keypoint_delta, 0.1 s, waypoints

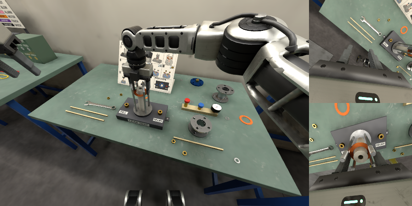R -65 301 376, 0 100 0, 96 0 -27, 63. L -392 157 283, -5 96 27, 98 0 19, 49. Base. Head 0 46. Camera 1278, 0 72 70, 100 0 0

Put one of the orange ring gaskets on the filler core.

R500519500504501499496501501 L500501500 B500500500 E504500
